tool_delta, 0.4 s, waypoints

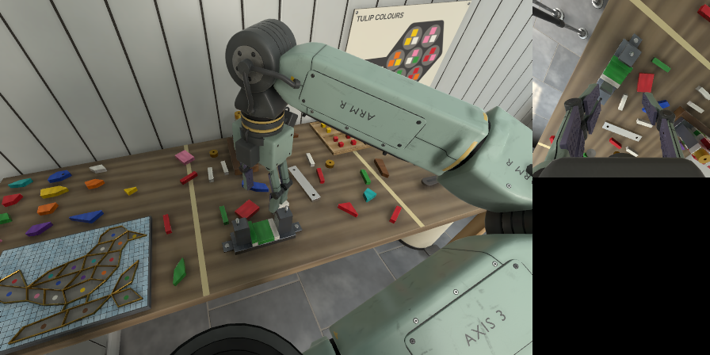R -7 351 315, -1 100 0, -78 0 62, 62. Base. Camera 487, 0 71 71, 100 0 0

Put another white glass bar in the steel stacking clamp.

R471500505500500440500 B500500500
